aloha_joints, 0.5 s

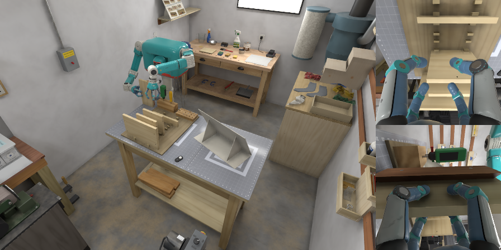R joints 12 19 -28 94 111 -56 -38, 379 -15 1092, 5 100 3, 73 -6 68, 42, tips 0 -28 123, 28 0 123, 0 28 123, -27 0 123. L joints 94 56 -87 78 100 -78 -6, 572 269 1231, 15 -1 -99, -68 73 -11, 52, tips 0 33 123, 33 0 124, 0 -33 123, -33 0 123. Torso joints 655. Base. Camera 1670 1226 2123, -67 -39 -63, -50 86 0
[1.638, 0.973, -1.524, 1.370, 1.744, -1.355, -0.100, 0.42, 0.000, 0.033, 0.123, 0.033, 0.000, 0.124, 0.000, -0.033, 0.123, -0.033, 0.000, 0.123, 0.208, 0.333, -0.480, 1.644, 1.941, -0.981, -0.664, 0.33, 0.000, -0.028, 0.123, 0.028, 0.000, 0.123, 0.000, 0.028, 0.123, -0.027, 0.000, 0.123, 0.655, 0.000, 0.000, 0.000]

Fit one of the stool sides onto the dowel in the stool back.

[1.534, 0.855, -1.486, 0.881, 1.734, -1.304, -0.487, 0.49, 0.000, 0.038, 0.123, 0.038, 0.000, 0.124, 0.000, -0.038, 0.123, -0.038, 0.000, 0.123, 0.208, 0.333, -0.480, 1.645, 1.942, -0.981, -0.663, 0.43, 0.000, -0.034, 0.123, 0.034, 0.000, 0.123, 0.000, 0.034, 0.123, -0.034, 0.000, 0.123, 0.655, 0.000, 0.000, 0.000]
